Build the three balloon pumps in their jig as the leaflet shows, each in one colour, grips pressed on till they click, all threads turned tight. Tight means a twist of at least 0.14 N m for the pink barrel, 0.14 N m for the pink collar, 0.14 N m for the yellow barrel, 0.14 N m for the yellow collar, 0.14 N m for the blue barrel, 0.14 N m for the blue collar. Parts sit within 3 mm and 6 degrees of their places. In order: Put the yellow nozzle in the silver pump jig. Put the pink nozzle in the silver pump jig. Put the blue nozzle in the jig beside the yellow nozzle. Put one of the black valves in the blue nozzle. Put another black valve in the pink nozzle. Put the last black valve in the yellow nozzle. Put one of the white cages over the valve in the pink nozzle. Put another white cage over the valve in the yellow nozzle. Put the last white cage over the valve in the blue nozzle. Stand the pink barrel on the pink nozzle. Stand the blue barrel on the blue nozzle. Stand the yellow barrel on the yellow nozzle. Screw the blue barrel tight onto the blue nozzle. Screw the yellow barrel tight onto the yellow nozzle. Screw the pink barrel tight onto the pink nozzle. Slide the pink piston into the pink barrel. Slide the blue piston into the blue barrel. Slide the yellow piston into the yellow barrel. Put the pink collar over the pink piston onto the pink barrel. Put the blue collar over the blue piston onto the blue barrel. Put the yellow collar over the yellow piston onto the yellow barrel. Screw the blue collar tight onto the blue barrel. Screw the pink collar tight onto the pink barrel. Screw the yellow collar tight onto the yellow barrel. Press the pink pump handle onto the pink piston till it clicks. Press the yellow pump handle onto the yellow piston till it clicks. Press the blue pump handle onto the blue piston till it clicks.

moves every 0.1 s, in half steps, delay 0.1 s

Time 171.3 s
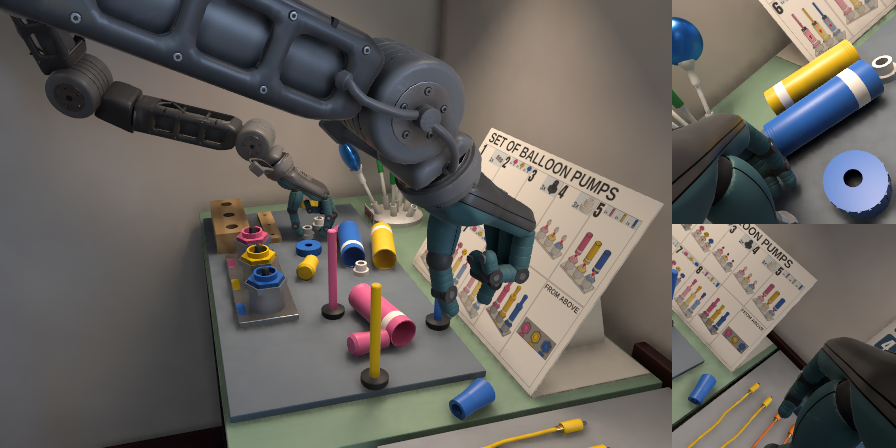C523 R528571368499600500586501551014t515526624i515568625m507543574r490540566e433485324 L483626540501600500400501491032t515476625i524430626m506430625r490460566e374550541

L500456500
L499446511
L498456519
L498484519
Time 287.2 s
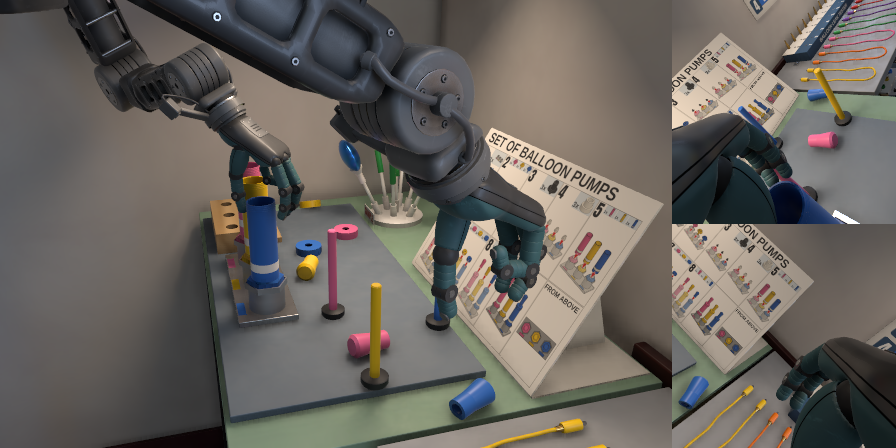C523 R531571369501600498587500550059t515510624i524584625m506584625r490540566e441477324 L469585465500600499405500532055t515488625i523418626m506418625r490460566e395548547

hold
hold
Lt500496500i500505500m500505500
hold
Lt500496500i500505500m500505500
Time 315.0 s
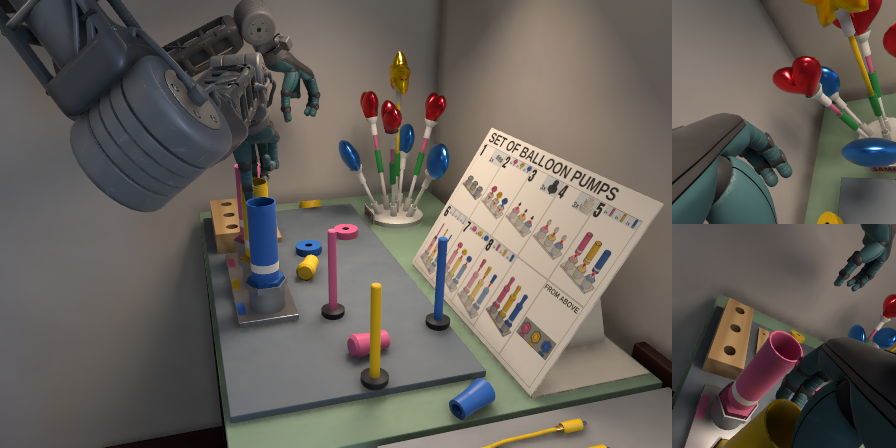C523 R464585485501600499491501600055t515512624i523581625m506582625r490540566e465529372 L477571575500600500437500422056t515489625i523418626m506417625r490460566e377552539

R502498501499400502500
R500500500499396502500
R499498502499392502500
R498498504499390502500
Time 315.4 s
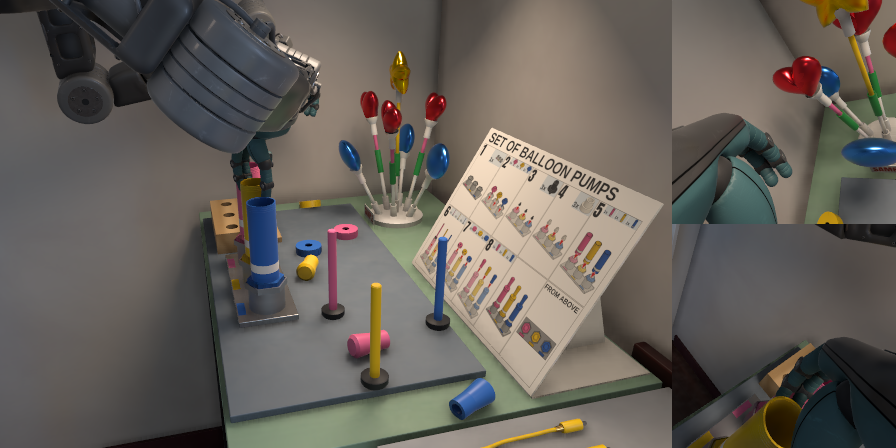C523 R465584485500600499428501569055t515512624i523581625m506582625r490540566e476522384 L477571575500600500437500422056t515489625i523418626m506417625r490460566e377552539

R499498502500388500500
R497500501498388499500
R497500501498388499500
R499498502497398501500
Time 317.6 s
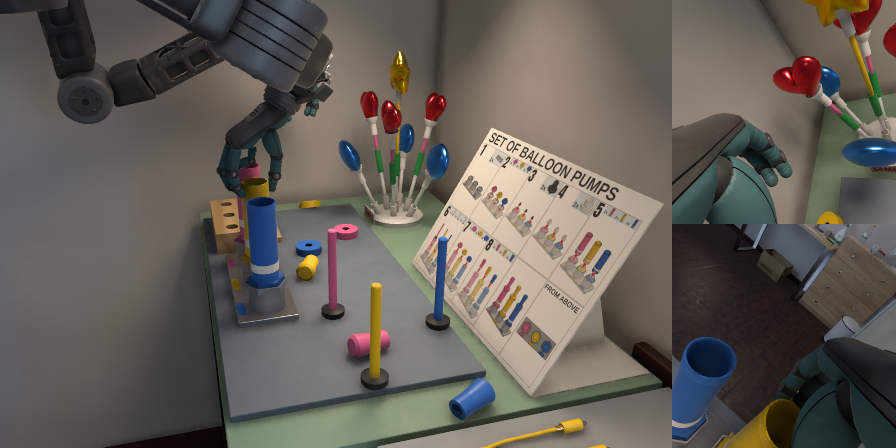C523 R464584485500600499409499459038t515520624i524573625m506574625r490541563e480516414 L477571575500600500437500422056t515489625i523418626m506417625r490460566e377552539

R500500500500560500500i499490498r500500497e502510450
R500500500500586500500t502519496m500490497r500500497
R500500500502604501500
R501502498502610501500r500501497
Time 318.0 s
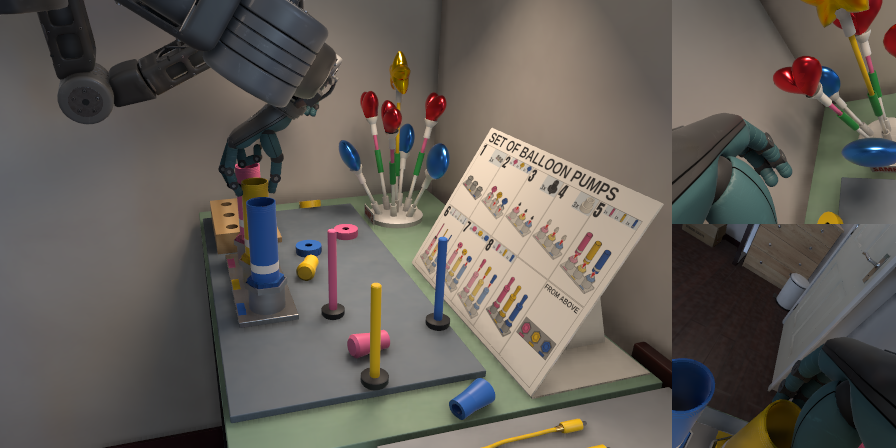C523 R464584485500600499400500504038t515520624i524572625m506573625r490541559e481518405 L477571575500600500437500422056t515489625i523418626m506417625r490460566e377552539

R501502498502610501500e479516396
R502502501502610501500
R502502501502610501500t503519496r500501499
R500502500504608502500e454526422
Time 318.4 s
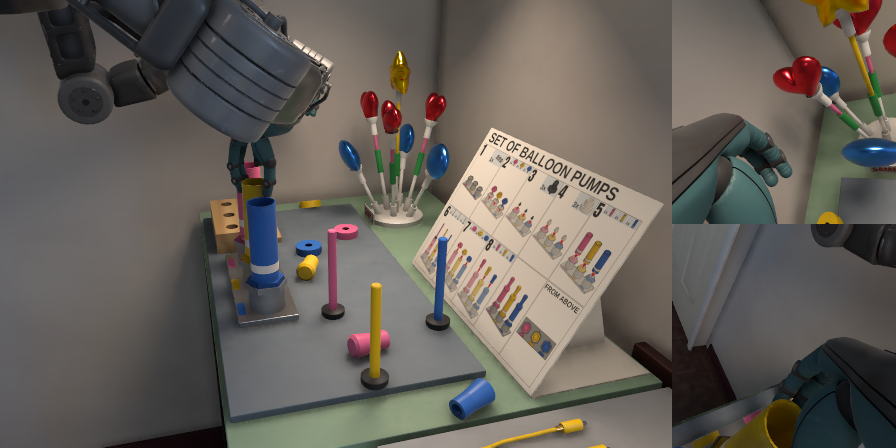C523 R465584485500600499431501572038t515520624i524572625m506573625r490542557e477522386 L477571575500600500437500422056t515489625i523418626m506417625r490460566e377552539

R500502500504606502500e432546434
R498502499502606501500
R499502502502606501500
R501500503503608499500
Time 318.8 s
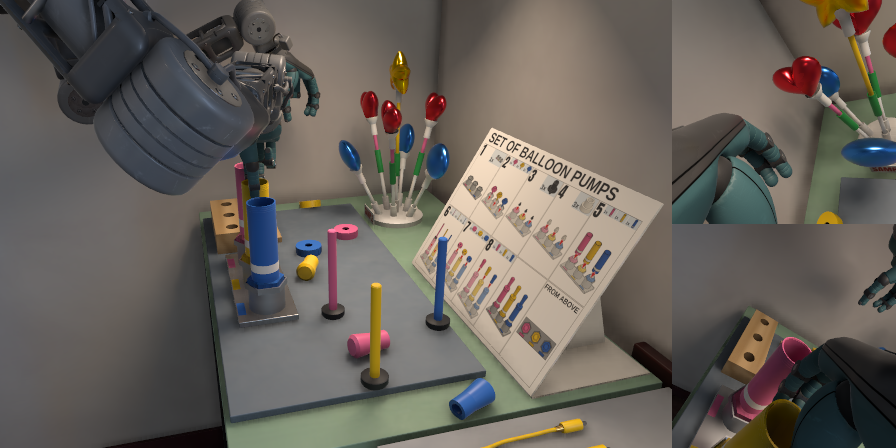C523 R464585485499600499498501600038t515520624i524572625m506573625r490542556e465529373 L477571575500600500437500422056t515489625i523418626m506417625r490460566e377552539

R502500501503610499500
R500500500503612499500
R502500501501614498500
R502500501500614500500e400558578
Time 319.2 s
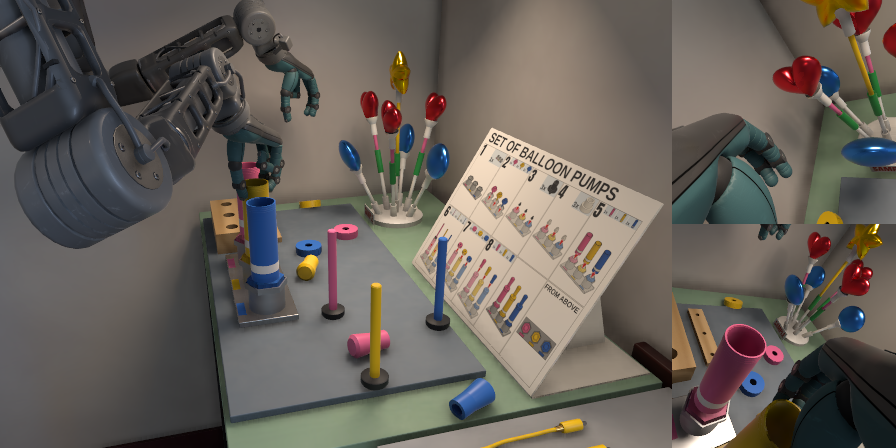C523 R464585485499600501567500574038t515520624i524572625m506573625r490542556e446543374 L477571575500600500437500422056t515489625i523418626m506417625r490460566e377552539

R502500501500604500500
R502500501499588497500e437528578
R500500500499562497500e469516558
R500500500499532497500
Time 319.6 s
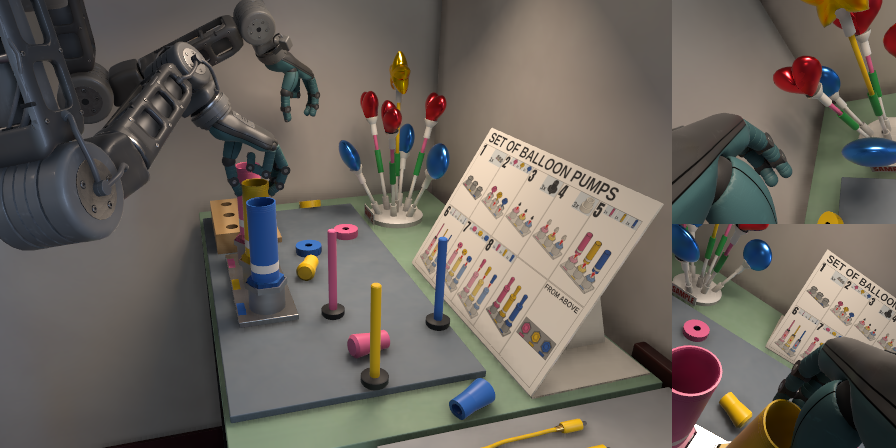C523 R463585485499600501599501513038t515520624i524572625m506573625r490542556e427553392 L477571575500600500437500422056t515489625i523418626m506417625r490460566e377552539

hold
hold
R501500503
Rt502516497i499492498m500492498r500501500
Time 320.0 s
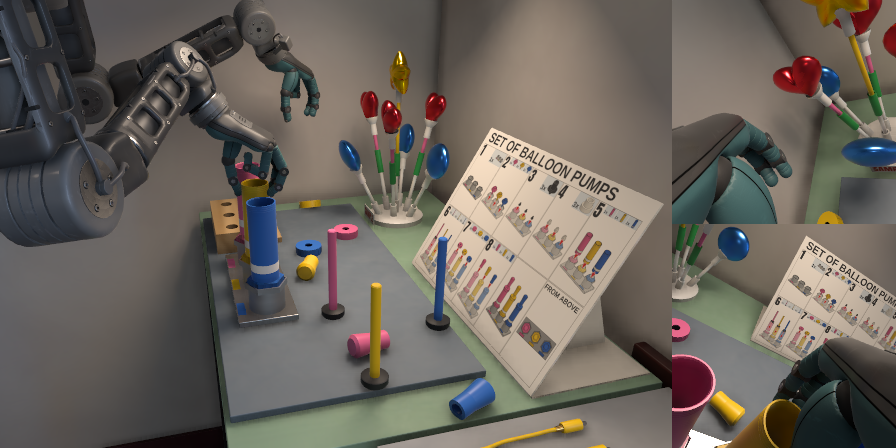C523 R463585485500600501600500508038t515520624i524572625m506573625r490542556e427553393 L477571575500600500437500422056t515489625i523418626m506417625r490460566e377552539

Rt501506499i499497499m500497499
R502498501500494500500t500499500i500501500m500501500r500499500
R500498500501482498500t500497500i500503500m500503500r500499500
R500500500499466497500t500496500i500505500m500505500
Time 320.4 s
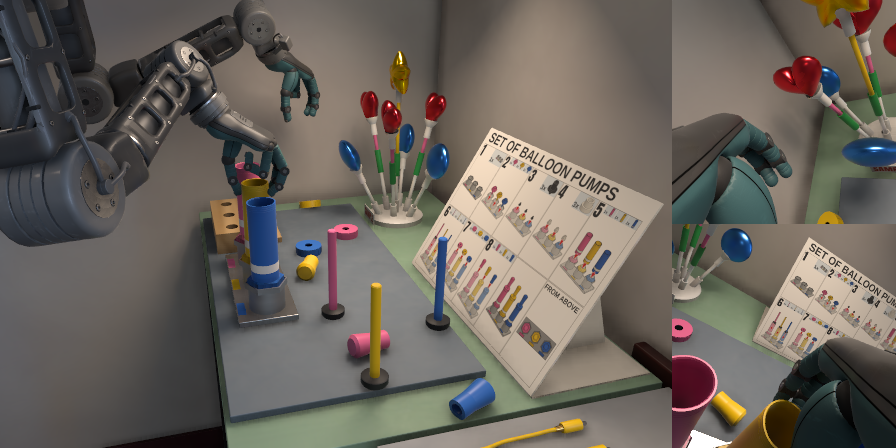C523 R464585485499600501599500511041t515518624i524573625m506574626r490542556e428553393 L477571575500600500437500422056t515489625i523418626m506417625r490460566e377552539

R501502498499438497500t500493500i500508500m500508500r500499504e549478441
R502500501498410499500t500495500m500505500r500499505
R504500497500392500500t500498500r500499505
R498500499500388500500i500501500r500499506e596438427
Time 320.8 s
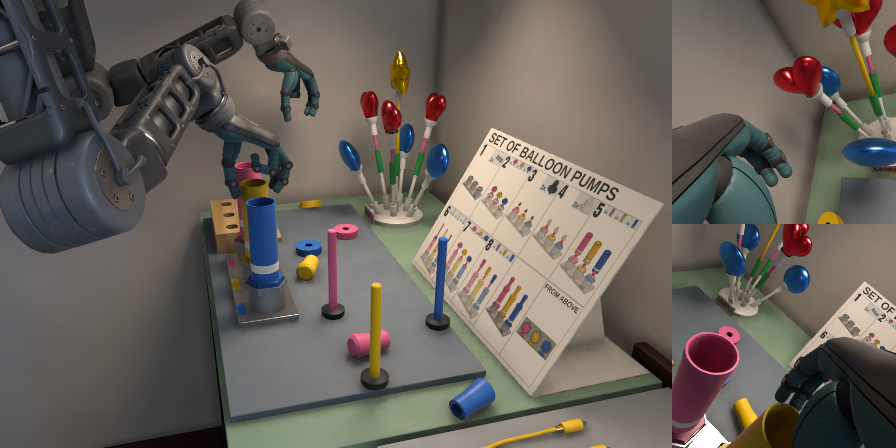C523 R464585485500600500583500556055t515512624i524581625m506581626r490541560e436549383 L477571575500600500437500422056t515489625i523418626m506417625r490460566e377552539

R498500499500388500500
R500500500500390500500
R502498501500392500500r500500501
R500498500500396500500r500500501
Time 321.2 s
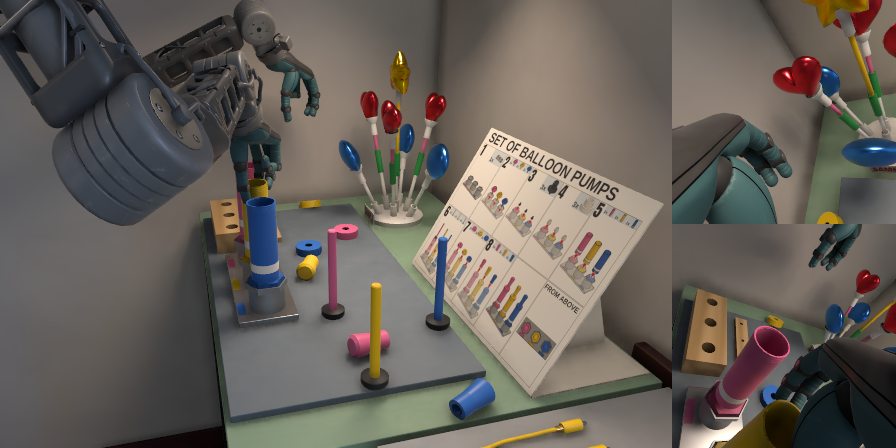C523 R464585485500600499520500598054t515512624i524582625m506581626r490540565e456536371 L477571575500600500437500422056t515489625i523418626m506417625r490460566e377552539

R502498501499398502500
R502500501499400502500e562456546
R502500501499396502500
R497500501499392502500
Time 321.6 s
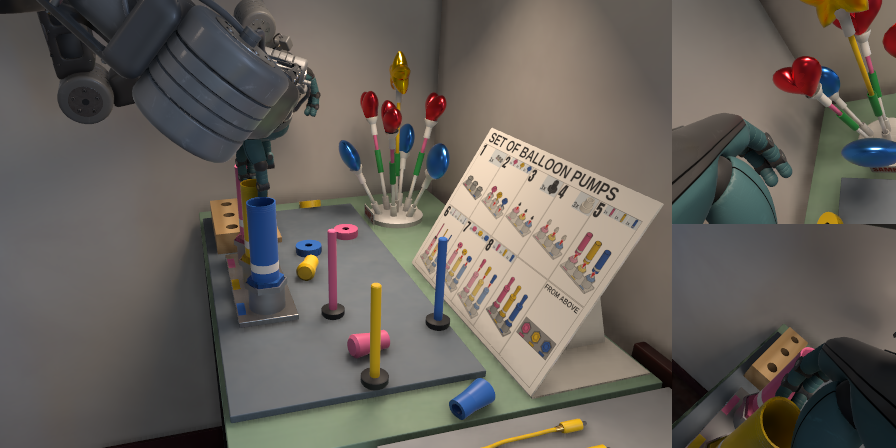C523 R465585485501600500452501588054t515512624i524582625m506581626r490540566e472524376 L478571575500600500437500422056t515489625i523418626m506417625r490460566e377552539

R499498502499390502500
R499498502497390501500
R499500502498388499500
R500498500498388499500
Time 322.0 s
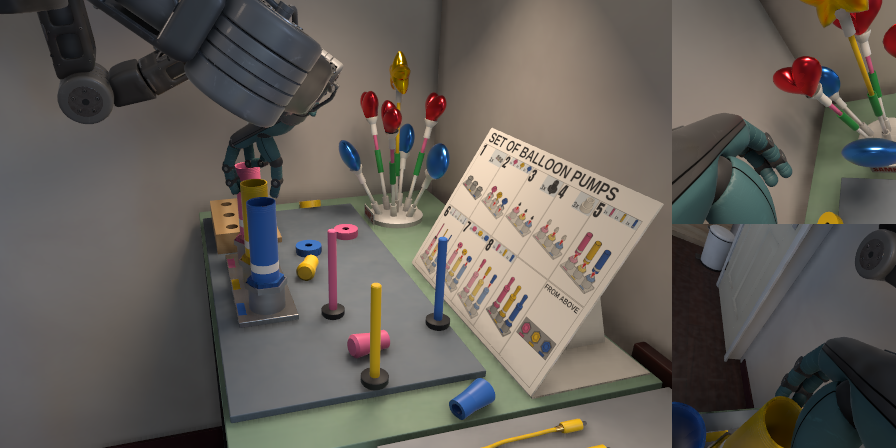C523 R465584485500600500405500530054t515512624i524582625m506581626r490540566e479520393 L477571575500600500437500422056t515489625i523418626m506417625r490460566e377552539

R498498499498398499500
R498498499496414498500
R500500500496440498500
R500500500498472499500
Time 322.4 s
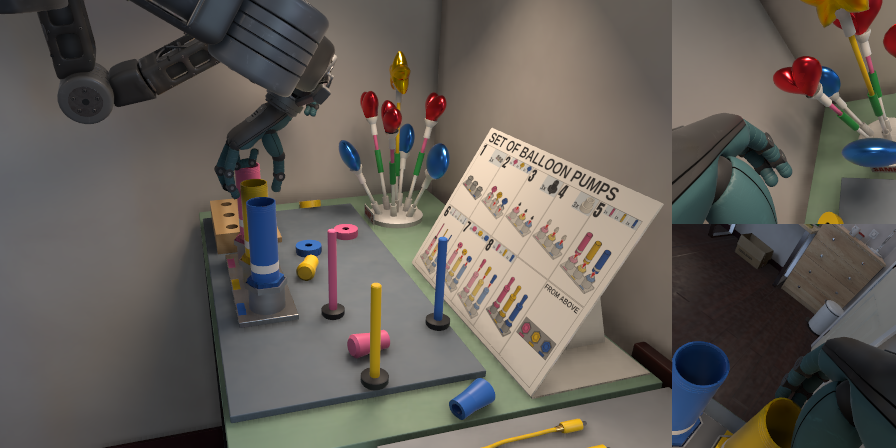C523 R464584485500600500407500464054t515512624i524582625m506581626r490540566e481517411 L477571575500600500437500422056t515489625i523418626m506417625r490460566e377552539

hold
hold
hold
Rt500505500i500495500m500495500
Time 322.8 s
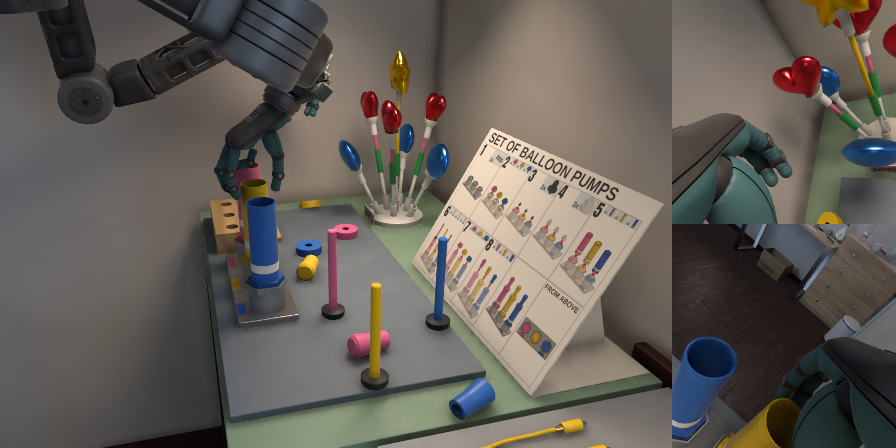C523 R464584485500600500409500458054t515512624i524582625m506581626r490540566e481516414 L477571575500600500437500422056t515489625i523418626m506417625r490460566e377552539

hold
Rt500505500i500495500m500495500
Rt500504500i500495500m500495500
Rt500504500i500495500m500495500
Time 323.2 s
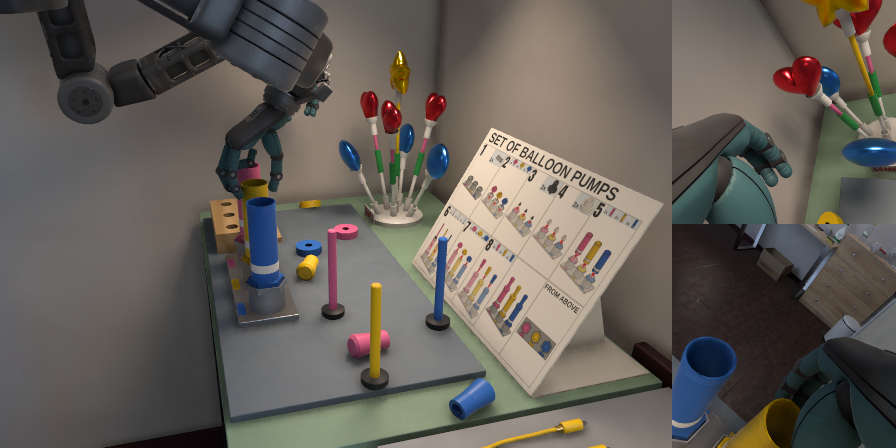C523 R464584485500600500409500458043t515518624i524575625m506575626r490540566e481516414 L477571575500600500437500422056t515489625i523418626m506417625r490460566e377552539

Rt500504500i500495500m500495500
Rt499500500i500499500m500499500
Rt500508499i499497500m500496499r500500499
Rt501515497i499494498m500493497r500500497
Rt502521496i499491498m500491497
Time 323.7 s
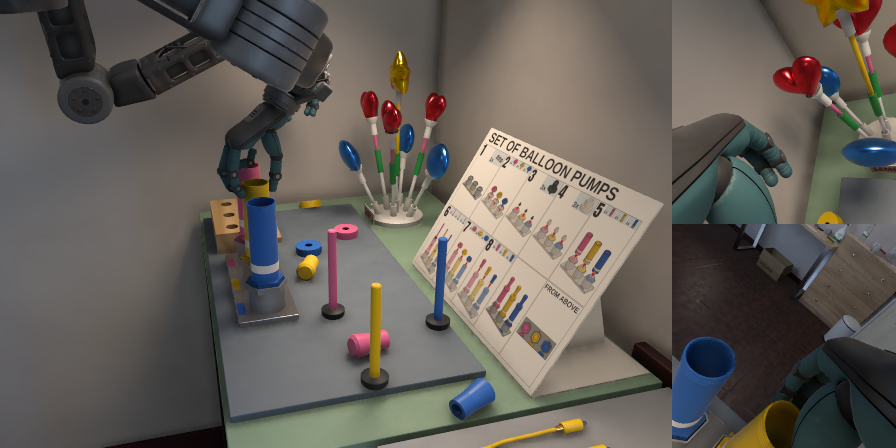C523 R464584485500600500409500459039t515519624i524573626m506573626r490540565e481516414 L477571575500600500437500422056t515489625i523418626m506417625r490460566e377552539

R502500501500502500500m500491497r500500497
R500500500500518500500i499490498m500490497r500500497
R500500500500540500500e502506468
R501502498500572500500r500500497
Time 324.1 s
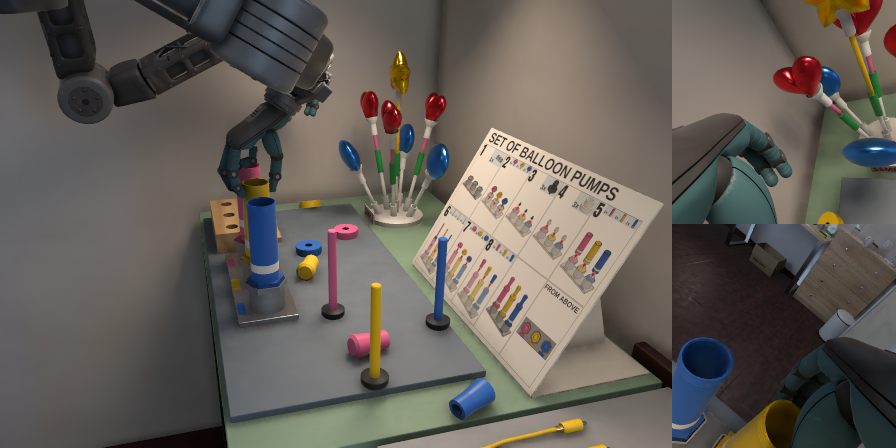C523 R464584485500600499406500466038t515520624i524572625m506573625r490540561e481516413 L477571575500600500437500422056t515489625i523418626m506417625r490460566e377552539

R501502498502596501500
R501502498501608503500r500501497e489520399
R500502500501610503500
R502502501502610501500
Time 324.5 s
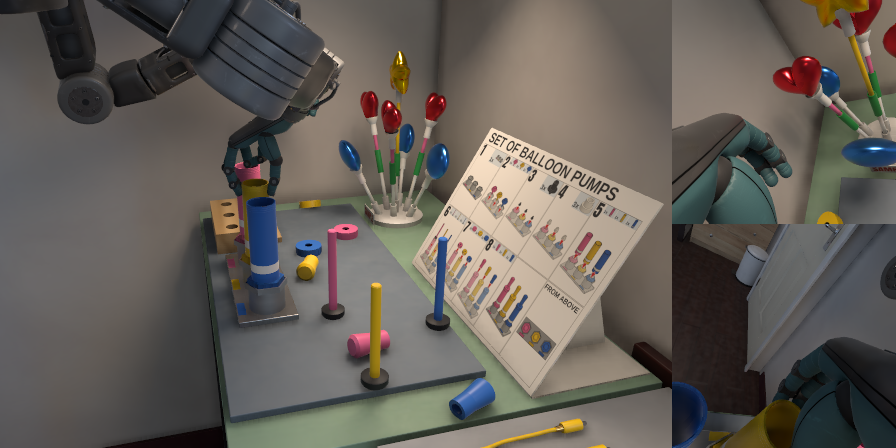C523 R464584485500600499405500530038t515520624i524572625m506573625r490541558e480520398 L477571575500600500437500422056t515489625i523418626m506417625r490460566e377552539

R500502500502610501500t502520495r500501499
R498502499504608502500
R500502500504606502500e443536425
R500502500504604502500r500501499
